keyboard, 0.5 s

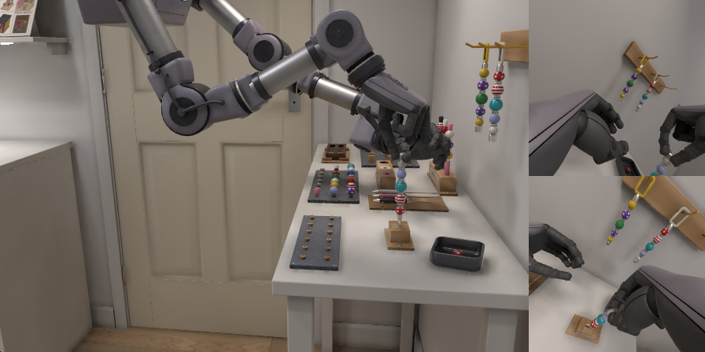R 229 179 821, 0 100 1, 94 0 -33, 4, tips 14 37 124, 21 56 125, 5 55 126, -12 43 55, -28 40 51. L 296 196 917, -17 19 -97, -93 29 22, 21, tips 15 -29 125, 22 -65 126, 5 -65 125, -12 -65 122, -32 -65 109. Base. Camera 338, -1 25 97, 100 2 0

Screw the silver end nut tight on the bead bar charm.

R> d1 s1 e60 x4 L> x1
